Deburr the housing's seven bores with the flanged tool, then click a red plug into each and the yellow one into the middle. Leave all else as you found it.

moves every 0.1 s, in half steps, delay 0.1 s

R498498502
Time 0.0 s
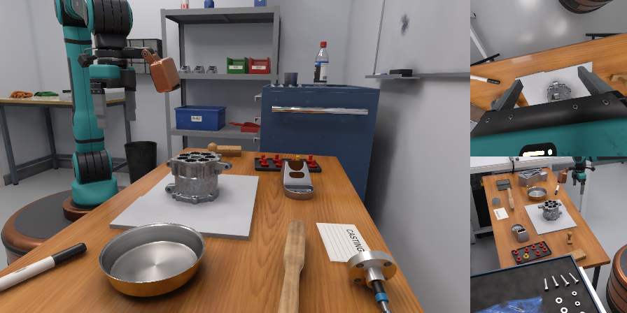C515 R432524418500600500515500599110

E490497
E465489
E431477
E399467
E379460
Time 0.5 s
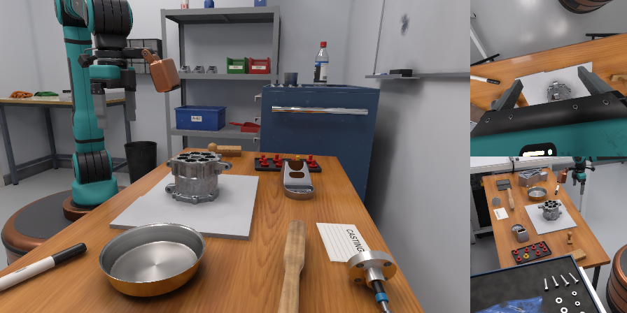C515 R432524418500600500515500599110

E376460
E392465
E424475
hold
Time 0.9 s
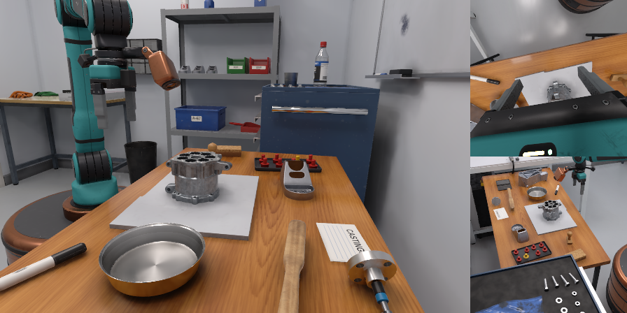C515 R432525418500600500515500599110

hold
hold
hold
hold
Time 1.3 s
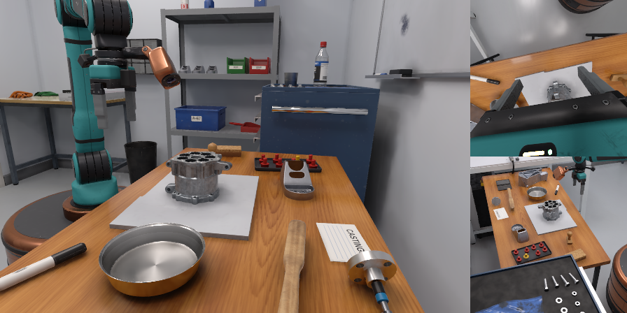C515 R432524418500600500515500599110

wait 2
E506510
E521534
E541568
E562601
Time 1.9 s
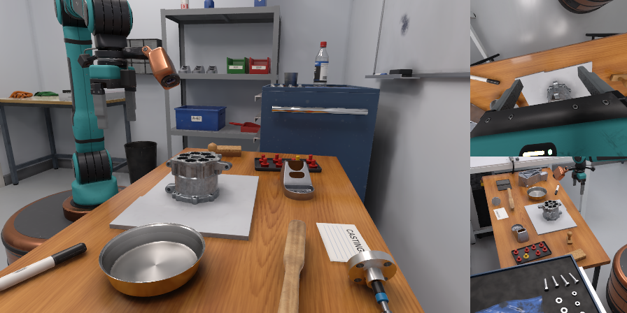C515 R432525418500600500515500599110

E576624
E582633
E576625
E562600
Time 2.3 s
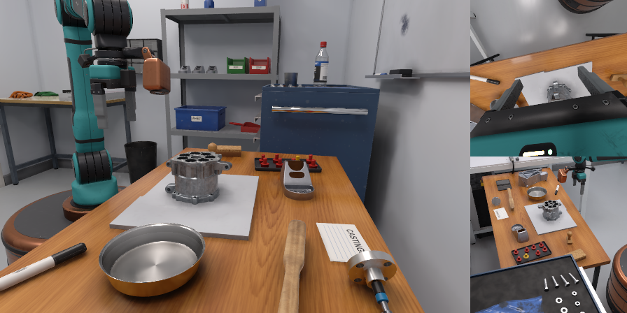C515 R432525418500600500515500599110

E539564
hold
hold
hold
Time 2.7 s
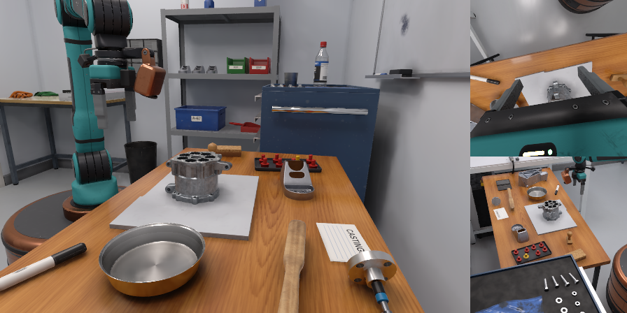C515 R432524418500600500515500599110

hold
hold
hold
R511498494500504498500
R526498486499510496500
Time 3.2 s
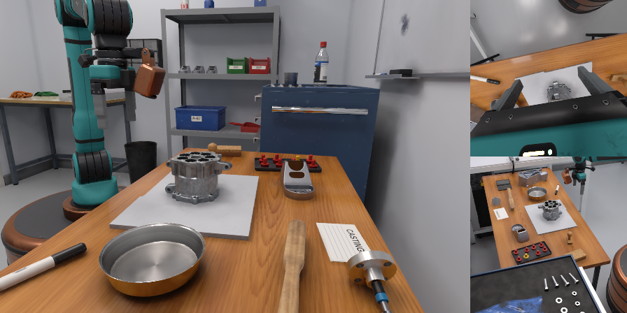C515 R432524418500600500515500599110

R554500469499518492500
R581502454496528488496
R610504436495536483500
R630506424493544481500
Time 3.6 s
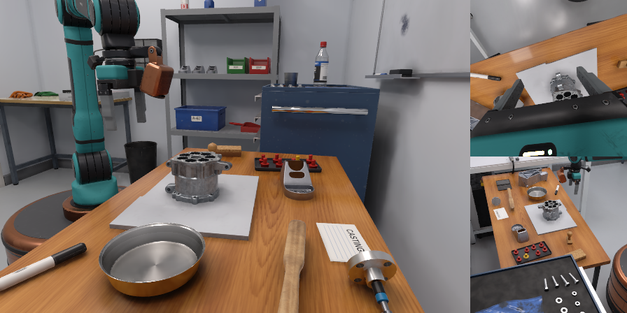C515 R441525412504600499525500597106

R642506417492548479500
R647506413488550479495
R649506411487550480500
R649506410486550478500
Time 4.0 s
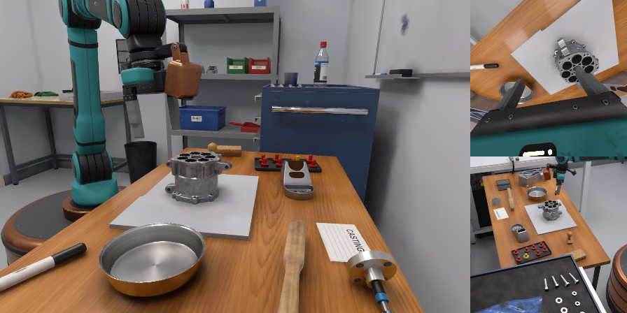C515 R463526399513599492549500587101

R649506410486550481500
R647506410483552480496
R646504410482552484500
R646504410481550483500
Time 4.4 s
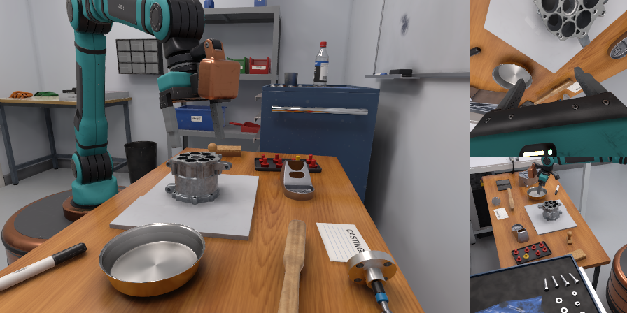C515 R487528384519596481572500570097

R647504409479550484500
R645504408478550486496
R645504407477550487500
R644504408478550490500
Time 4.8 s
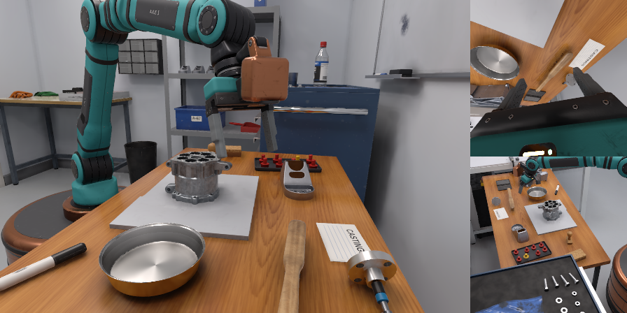C515 R510529369518592466588500547093

R637508411478550491500
R629514417477548493497
R612528427478542495500
R594542437480538497500
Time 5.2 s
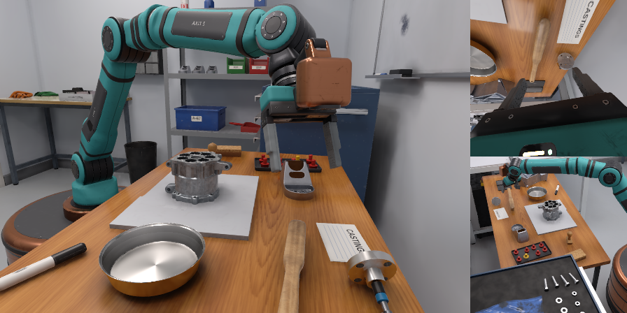C515 R532531355511587452598500522090

R575560451484532497500
R558572460486528498500
R545574468488522499500
R535568476490518499500
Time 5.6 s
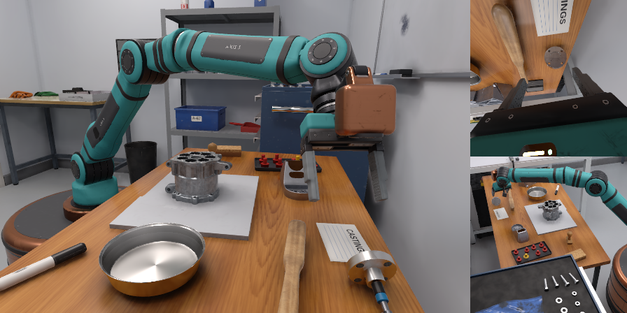C515 R544540348503583444600500506090

R526552483492514500500
R516536488494510500500
R508518494
hold
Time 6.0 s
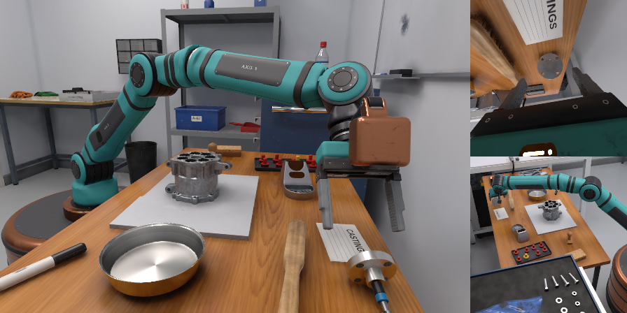C515 R549550344498580440600500496090

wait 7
R498494502
R496492504
hold
hold
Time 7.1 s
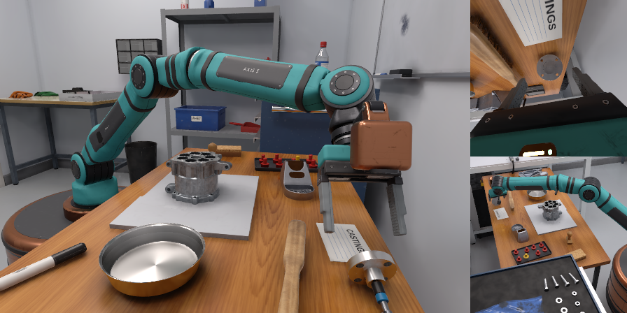C515 R549551343498580440600500496090

R498496502
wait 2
R500502498
R500510492
R499524482
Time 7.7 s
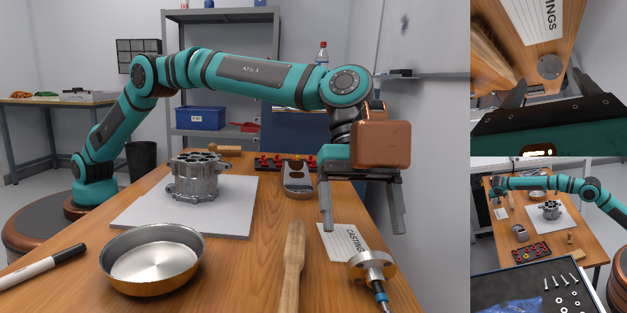C515 R549551344498580440600500496090

R501536472500500500497
R501542466
R501542466498498500495
R499536470
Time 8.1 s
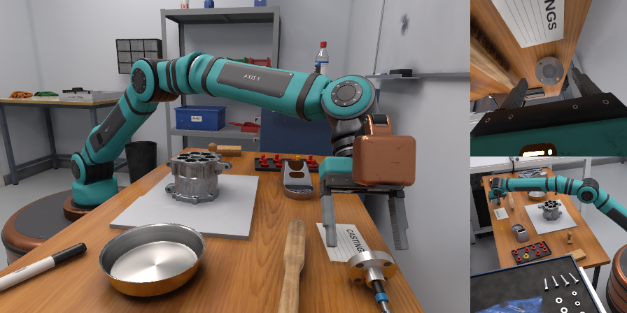C515 R549556340497580440600500496087

R499530478
R499520484500500500500
R498510490500500500460
R498504494500500500460
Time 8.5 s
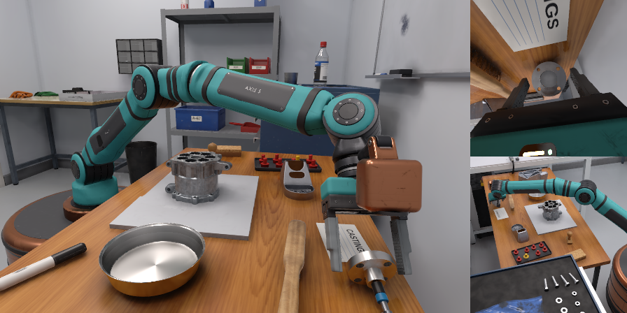C515 R550562335498580440600500497082

R498500498500500500460
R498500500500500500490
R498498500500500500490
R498488502500500500490
R496472502502502500500
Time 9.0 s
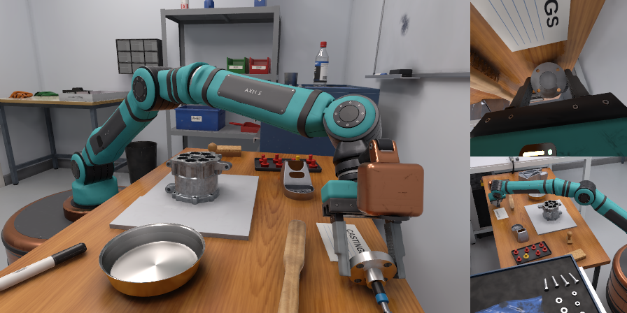C515 R550562334498580440600500497061

R492442508506506500500
R487412518512514498500
R477386531522524497500
R469372542532532494500
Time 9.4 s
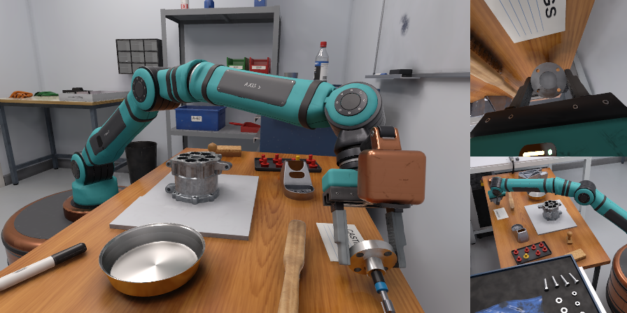C515 R549556335496581442600500494061

R463374550537538492500
R459384554539540490500
R452398565539542490500
R441412577538546488500
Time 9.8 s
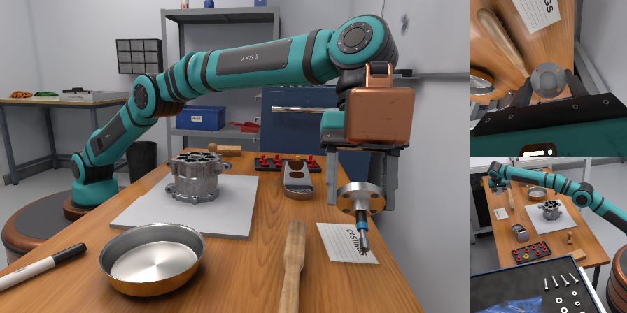C515 R544537342491591459597499475061

R432424589536550486500
R428438595531550486500
R426454595524548486500
R425466595522546485500
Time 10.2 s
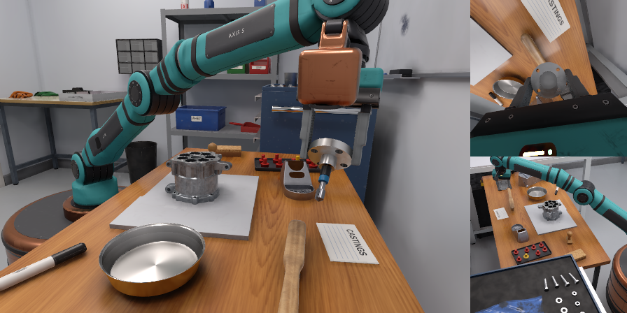C515 R535525354490597480587499451061

R419468603521550484500
R414466612521554482500
R409464621522558476500
R407468625521562473500
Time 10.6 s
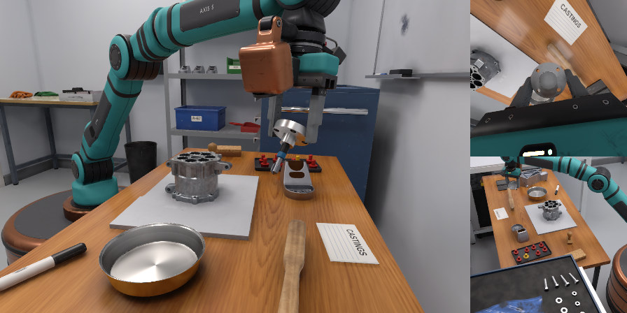C515 R523521369495600494570499429061

R407474623520562470500
R411482616519564467500
R416490609516562465500
R421496602513562462500
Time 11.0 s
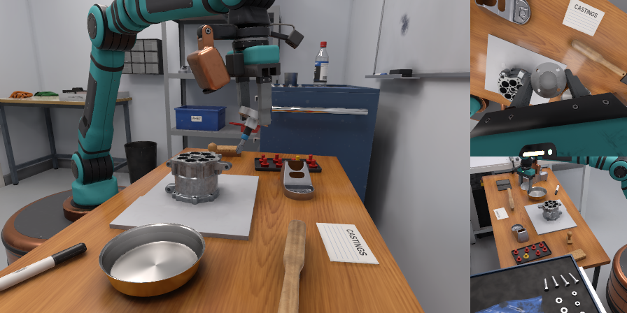C515 R510517386508600503546499411061

R423500600510560461500
R425500596507560458500
R427502591503558460500
R432504584500556462500
